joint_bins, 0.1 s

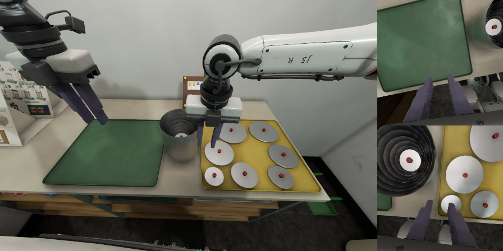R joints 110 18 -100 102 -73 83 -99, 401 -25 170, 1 1 -100, 0 -100 -1, 32. L joints 129 62 -105 113 114 -101 51, 380 290 268, 0 0 -100, 0 -100 0, 32. Torso joints 356. Base. Head 6 46. Camera 150 8 506, 69 7 -72, 10 -100 0

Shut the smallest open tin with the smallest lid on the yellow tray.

124 133 121 140 119 120 133 64 128 128 128 128 128 128 128 63 128 128 128 128 128 128
